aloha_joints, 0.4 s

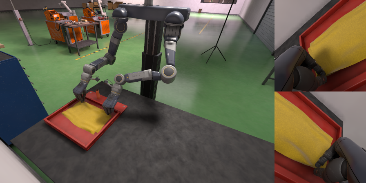R joints 52 24 -63 82 13 -51 13, 564 -238 31, 10 0 -100, 100 0 10, 0, tips 14 38 125, 16 52 126, 6 45 63, -10 43 56, -22 42 51. L joints 15 51 -92 71 10 -61 78, 563 7 32, 10 0 -100, -100 0 -10, 0, tips 14 -39 125, 17 -51 126, 7 -45 63, -10 -43 56, -22 -41 51. Torso joints 651. Base. Camera 995 451 654, -71 -38 -59, -49 87 3
[0.258, 0.895, -1.606, 1.245, 0.178, -1.073, 1.356, 0.00, 0.014, -0.039, 0.125, 0.017, -0.051, 0.126, 0.007, -0.045, 0.063, -0.010, -0.043, 0.056, -0.022, -0.041, 0.051, 0.916, 0.416, -1.104, 1.429, 0.219, -0.888, 0.221, 0.00, 0.014, 0.038, 0.125, 0.016, 0.052, 0.126, 0.006, 0.045, 0.063, -0.010, 0.043, 0.056, -0.022, 0.042, 0.051, 0.651, 0.000, 0.000, 0.000]

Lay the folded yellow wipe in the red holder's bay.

[0.260, 0.897, -1.604, 1.254, 0.180, -1.080, 1.353, 0.20, 0.015, -0.022, 0.124, 0.015, -0.073, 0.124, 0.007, -0.044, 0.073, -0.010, -0.041, 0.066, -0.021, -0.039, 0.058, 0.914, 0.422, -1.101, 1.434, 0.223, -0.896, 0.222, 0.20, 0.015, 0.022, 0.124, 0.015, 0.071, 0.124, 0.006, 0.042, 0.072, -0.010, 0.041, 0.063, -0.021, 0.039, 0.058, 0.651, 0.000, 0.000, 0.000]
